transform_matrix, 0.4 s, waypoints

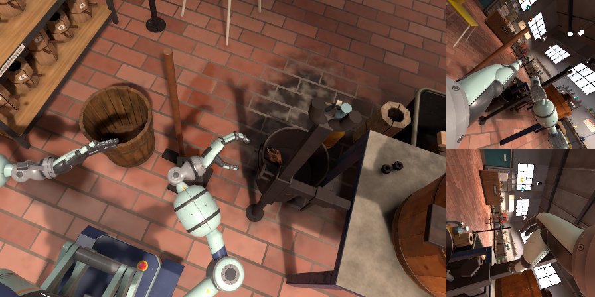R 693 -323 772, 33 -86 -38, 85 9 52, 81, tips 15 -1 124, 21 95 125, 4 95 125, -12 95 121. L 468 47 800, -10 -100 0, -99 10 3, 28, tips 55 -104 75, 26 -140 101, 5 -154 102, -18 -145 97. Camera 291 -354 1719, 39 8 -92, 36 -93 7
right matrix: 0.414 0.848 0.330 0.693 0.495 0.095 -0.864 -0.323 -0.764 0.522 -0.381 0.772; gripper: 0.081; thumb: 0.015 -0.001 0.124; index: 0.021 0.095 0.125; middle: 0.004 0.095 0.125; ring: -0.012 0.095 0.121
left matrix: 0.027 -0.995 -0.099 0.468 0.002 0.099 -0.995 0.047 1.000 0.026 0.004 0.800; gripper: 0.028; thumb: 0.055 -0.104 0.075; index: 0.026 -0.140 0.101; middle: 0.005 -0.154 0.102; ring: -0.018 -0.145 0.097

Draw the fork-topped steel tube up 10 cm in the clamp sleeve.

right matrix: 0.115 0.983 0.145 0.712 0.185 0.122 -0.975 -0.345 -0.976 0.139 -0.167 0.695
left gripper: 0.029; index: 0.027 -0.143 0.098
